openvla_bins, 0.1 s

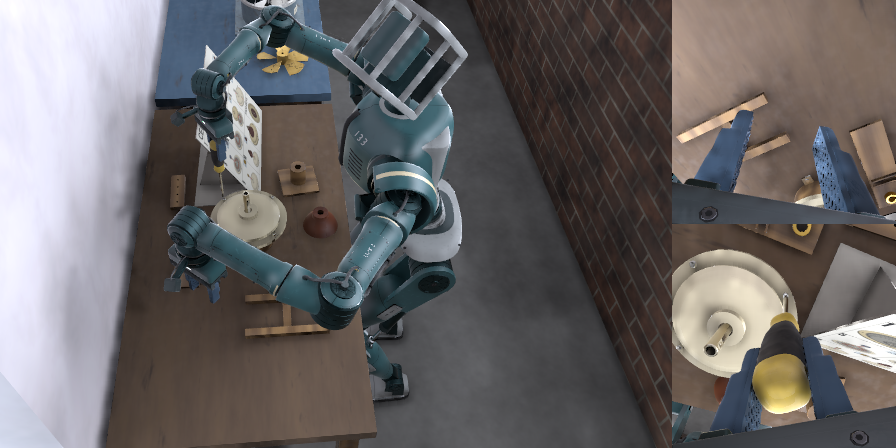R -299 -184 1577, -4 65 76, -61 -62 50, 29. L -275 138 1300, -3 64 77, -82 -45 34, 46. Base. Camera 1371, 3 -64 -76

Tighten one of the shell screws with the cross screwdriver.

129 130 129 128 128 128 0 128 128 128 128 128 128 106 128 128 128
